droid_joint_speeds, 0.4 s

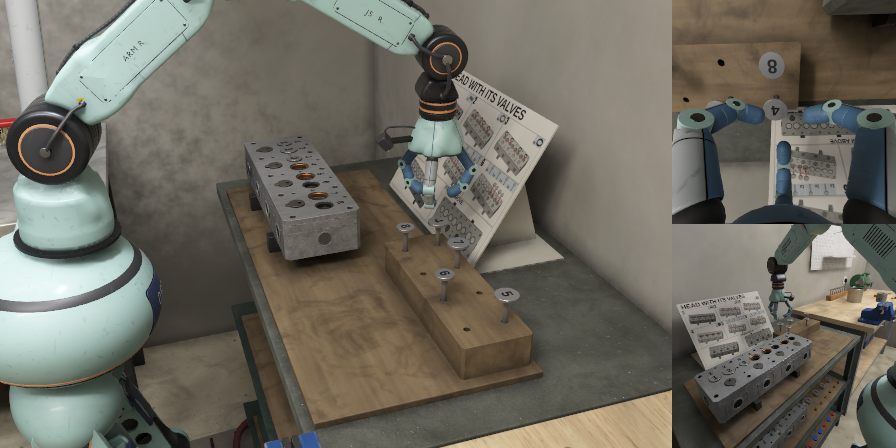R joints 9 39 79 2 58 -69, 579 -86 151, -1 1 -100, 50 86 0, 47, tips 0 -32 132, 27 16 132, -27 16 132. Torso joints 313. Base. Camera 147 -1128 681, 21 86 -45, 97 -26 -4

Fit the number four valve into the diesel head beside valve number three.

[0.03, 0.09, -0.04, 0.00, -0.04, -0.07, 0.67, 0.000, 0.000, 0.000, 0.000, 0.000, 0.000, 0.000, 0.000, 0.000, 0.000, 0.000, 0.000, 0.000]
